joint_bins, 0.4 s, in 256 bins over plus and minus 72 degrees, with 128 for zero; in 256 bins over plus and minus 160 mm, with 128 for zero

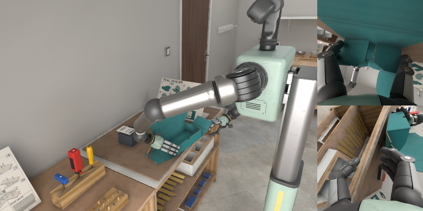R joints 43 72 -118 101 28 20 47, 377 -250 859, 49 74 -46, 24 39 89, 50, tips 0 -35 145, 23 33 147, 0 33 147, -23 33 147. L joints 70 26 -118 61 -28 50 -54, 513 61 864, -30 -73 -61, 95 -30 -11, 126, tips 0 87 139, 23 -69 147, 0 -83 142, -23 -87 140. Torso joints 869. Base. Camera -132 1039 1654, 54 -74 -40, -82 -58 -3

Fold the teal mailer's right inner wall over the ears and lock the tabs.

146 135 125 143 106 116 123 100 128 128 128 128 128 128 128 128 128 128 128 128 128 128 128 128 128 128 128 255 128 128 128 128 128 128 128 128 128 126 129 128 128 128 128 128
